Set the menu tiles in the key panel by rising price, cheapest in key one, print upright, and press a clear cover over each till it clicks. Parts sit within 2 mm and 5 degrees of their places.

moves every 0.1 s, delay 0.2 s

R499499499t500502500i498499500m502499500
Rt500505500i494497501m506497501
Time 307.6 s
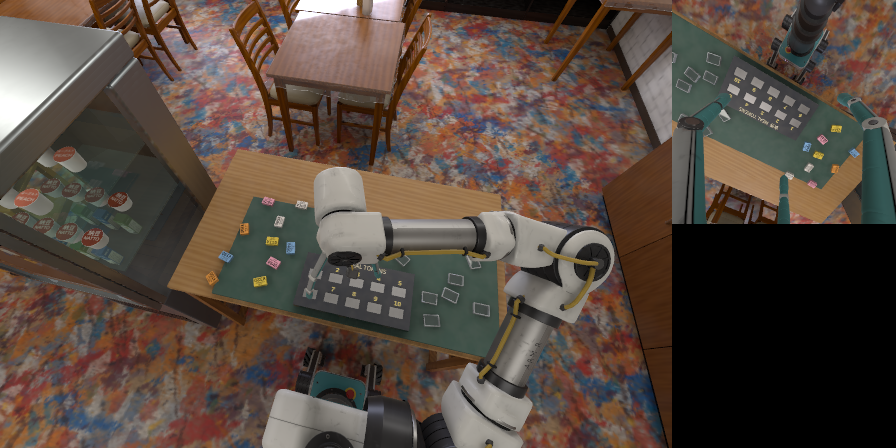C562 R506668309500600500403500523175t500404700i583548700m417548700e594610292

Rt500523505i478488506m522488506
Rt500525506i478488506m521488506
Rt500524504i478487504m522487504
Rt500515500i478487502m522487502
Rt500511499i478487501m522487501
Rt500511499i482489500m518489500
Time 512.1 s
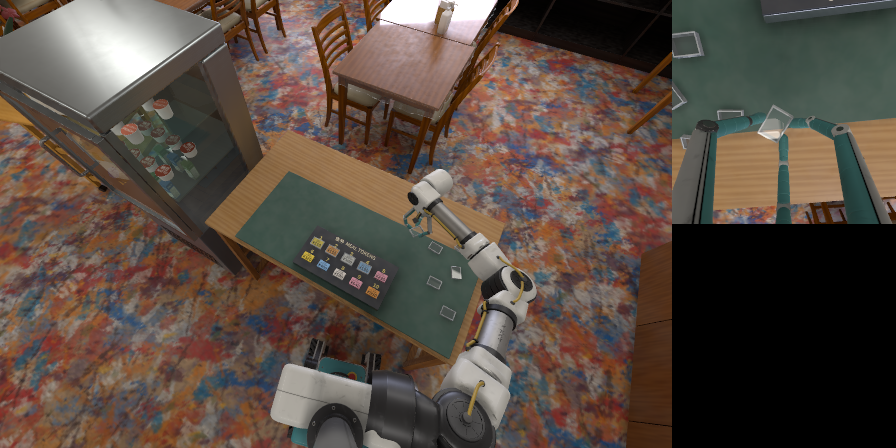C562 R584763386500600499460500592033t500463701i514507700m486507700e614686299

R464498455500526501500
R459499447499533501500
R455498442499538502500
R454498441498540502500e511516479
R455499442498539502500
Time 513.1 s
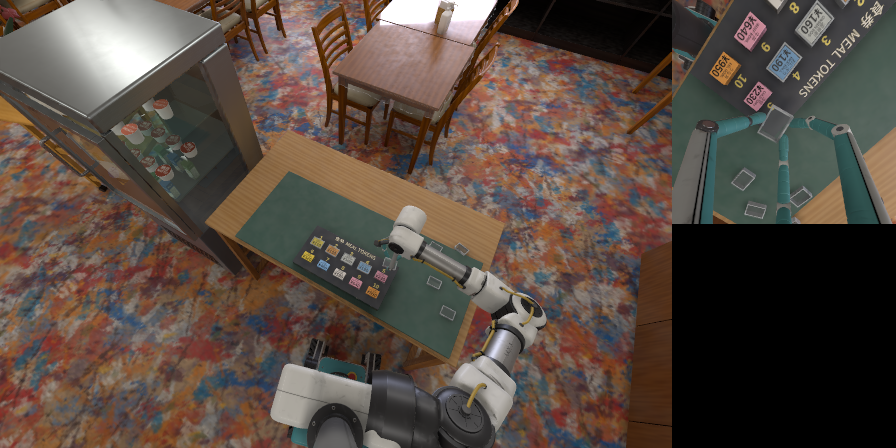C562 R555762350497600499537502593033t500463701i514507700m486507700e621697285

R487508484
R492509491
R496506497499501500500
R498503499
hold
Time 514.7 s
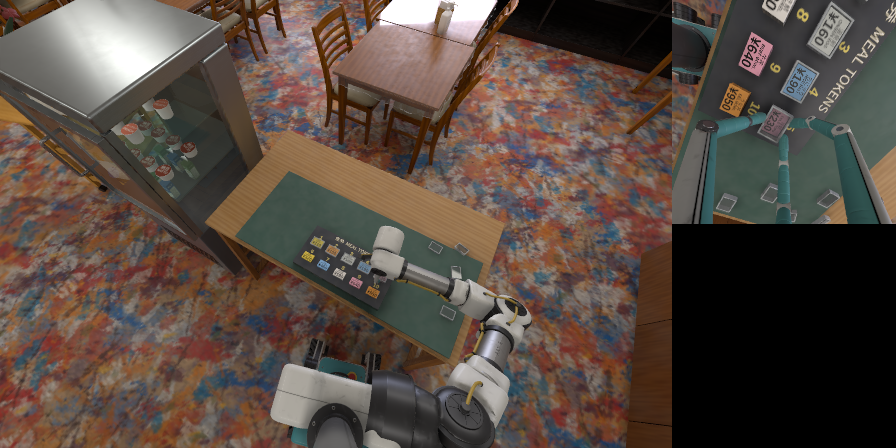C562 R549768342507600503549494587033t500463701i514507700m487507700e617704285

R502507501495500510500
hold
hold
hold
R499500499
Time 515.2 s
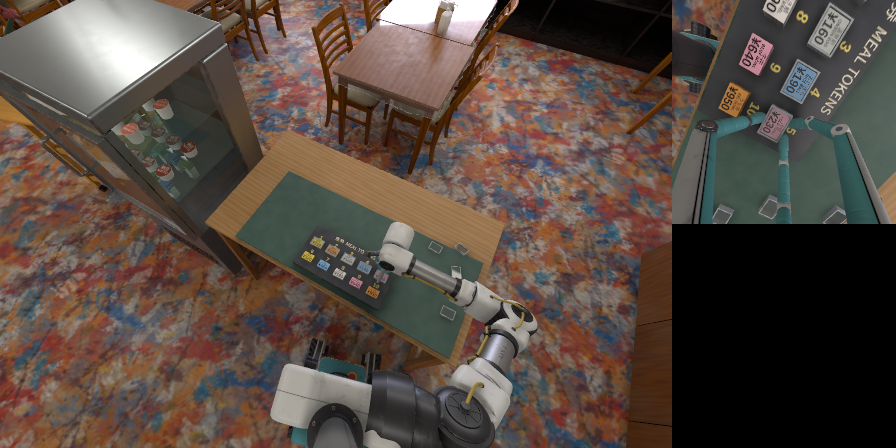C562 R549771342497600498550503587032t500462701i513506700m488506700e619704282

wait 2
Rt500490500i506503500m494503500
Ri505503499m495503499
Rt500489500
Rt500497500i506504500m493504500
Rt500503499i504503500m495503500
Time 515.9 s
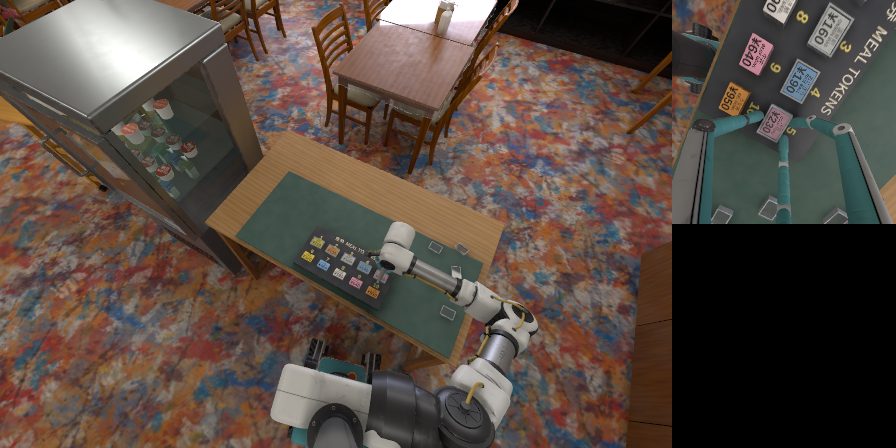C562 R549771342496600498550504587044t500453701i517508699m484509699e619704282

Rt500506499m497502501
Rt500505499i500501500
hold
hold
Rm501500500
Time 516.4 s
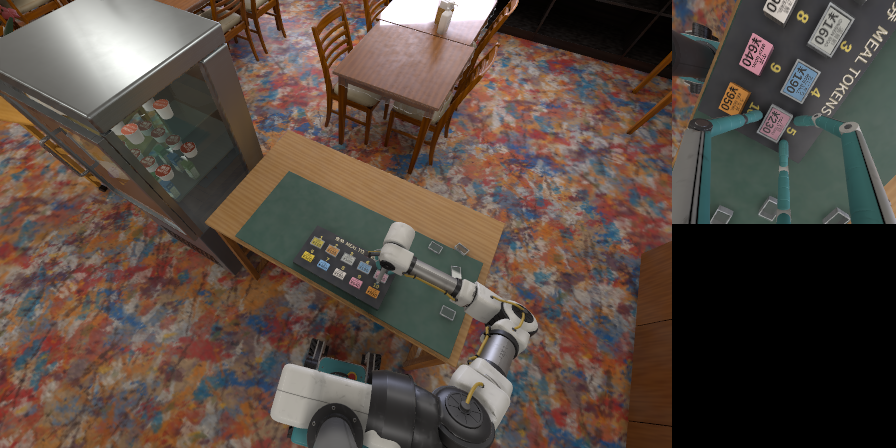C562 R549771342497600498550504587049t500457700i521512699m478512700e619704282

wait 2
R499490500499500501500
R499483500498500501500
R497481496496500501500
R494487490494500501500
R490494484494500501500
R488501482495500501500e500500500
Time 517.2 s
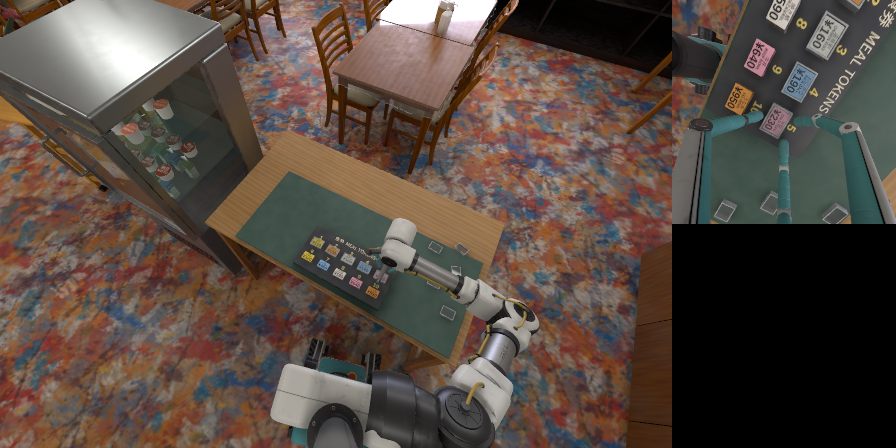C562 R549766341495600494550507586048t500457700i521512699m479512700e619703283

R490507485
R494511491
R497514496
R498516498
R498516497i500502502m500502501
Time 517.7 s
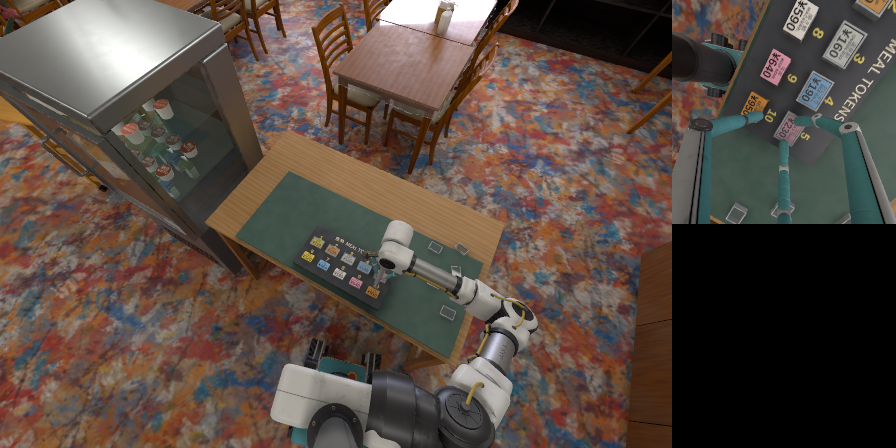C561 R546768336494599491550511586048t500457700i521511699m479511699e619703284

Rm500503502
Ri498503502m503505502
Ri498504502m506505502
Ri497505502m509505502
hold
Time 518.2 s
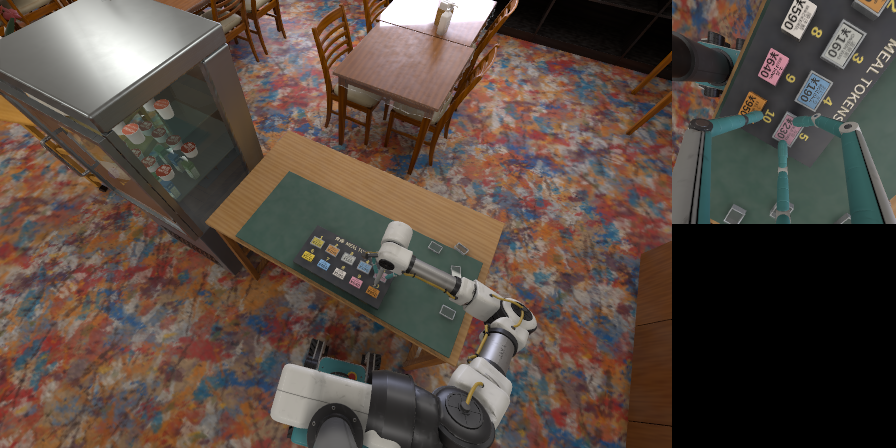C561 R546769338495600492550509586047t500457700i520511698m478510698e619704285

R499509496
R498501497
R499493497
R500486499
R511482500i502498500m495498500
R527481501500500500500m492497500
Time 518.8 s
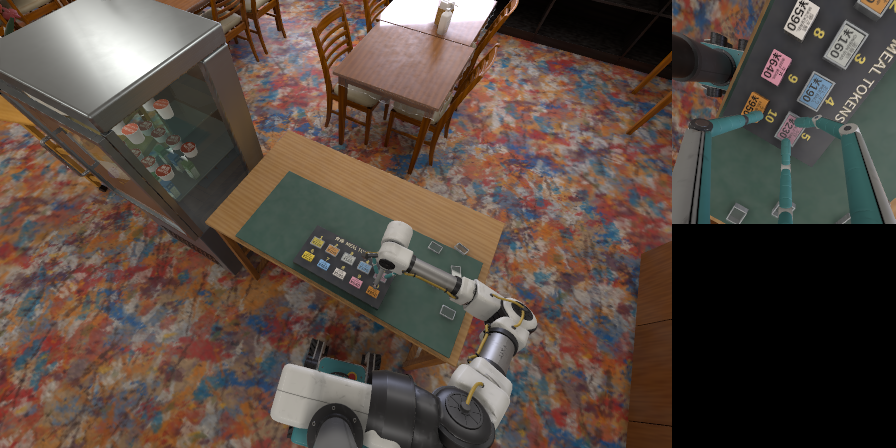C562 R546767336495599490550511586045t500457700i518515700m486515700e619703284

R543486501501500499500i503498500m494498500
R554491501502500499500m499500500
R559495500503500498500
R561497500504500498500
R562498500504500497500
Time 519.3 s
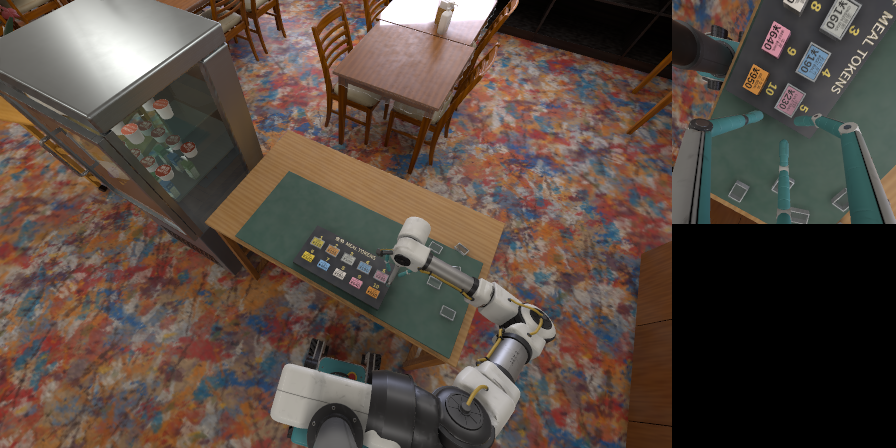C562 R562762336495600492550509586049t500457700i521512700m479512700e628697276

R562498500504500497500
R562501500504500497500e524480466
R561504500504500498500
R556509501503500498500
R547515500503500498500
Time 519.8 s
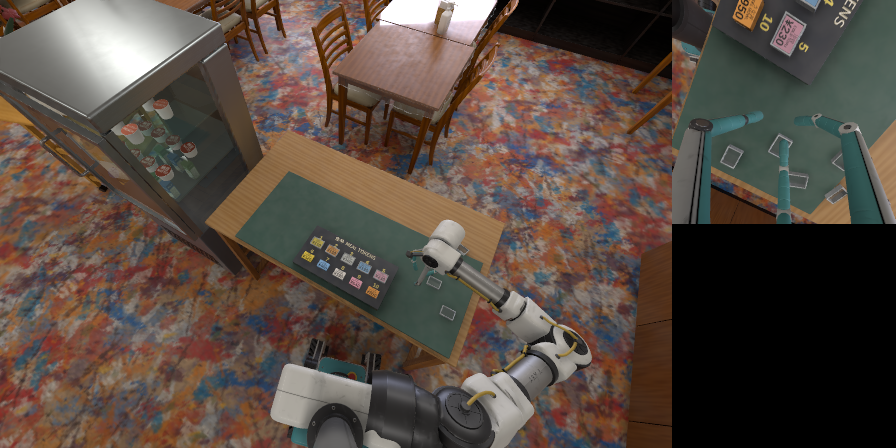C562 R585762337498600497550504587049t500457700i521512700m479512700e636692265

R534518500
R521519500
R511516499
R504512500
R501507500
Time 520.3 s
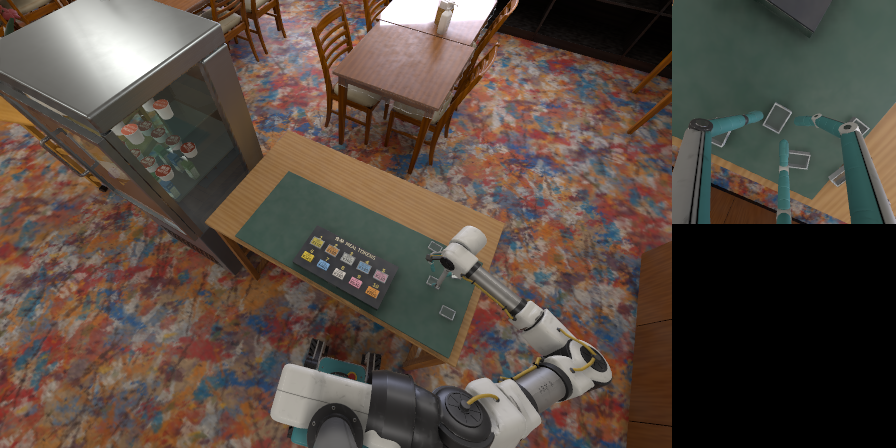C561 R601769338500600500550501587049t500457700i521512700m479512700e641689256

hold
R498501499
hold
hold
hold
R498504499
